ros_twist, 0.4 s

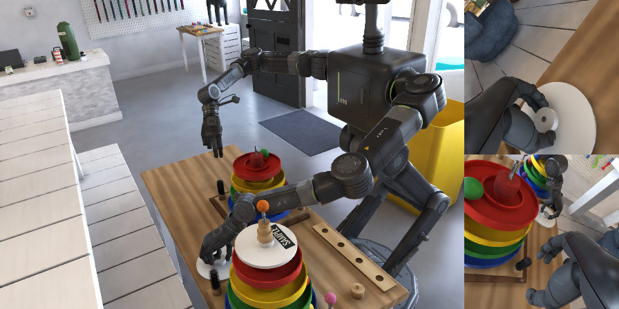R 480 -274 203, 0 0 -100, 40 92 0, 49, tips 15 15 124, 23 79 125, 6 79 125, -10 41 66, -21 39 60. L 652 73 23, 0 1 -100, -93 37 0, 36, tips 15 -20 124, 24 -71 125, 6 -71 125, -10 -40 66, -22 -39 60. Base. Camera 890 880 845, -33 -81 -48, -90 42 -10

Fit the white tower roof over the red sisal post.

right_twist: {linear: {x: 0.000, y: 0.000, z: 0.000}, angular: {x: 0.00, y: 0.00, z: 0.00}}
right_gripper: {position: 0.049}
right_thumb: {thumb_x: 0.000, thumb_y: 0.000, thumb_z: 0.000}
right_index: {index_x: 0.000, index_y: 0.000, index_z: 0.000}
right_middle: {middle_x: 0.000, middle_y: 0.000, middle_z: 0.000}
right_ring: {ring_x: 0.000, ring_y: 0.000, ring_z: 0.000}
right_little: {little_x: 0.000, little_y: 0.000, little_z: 0.000}
left_twist: {linear: {x: 0.000, y: 0.000, z: -0.001}, angular: {x: 0.00, y: 0.00, z: -0.02}}
left_gripper: {position: 0.018}
left_thumb: {thumb_x: 0.003, thumb_y: -0.028, thumb_z: -0.007}
left_index: {index_x: -0.002, index_y: 0.011, index_z: -0.003}
left_middle: {middle_x: 0.000, middle_y: 0.011, middle_z: -0.005}
left_ring: {ring_x: 0.000, ring_y: 0.000, ring_z: -0.005}
left_little: {little_x: 0.001, little_y: 0.000, little_z: -0.005}
cmd_vel: {linear: {x: 0.000, y: 0.000}, angular: {z: 0.000}}
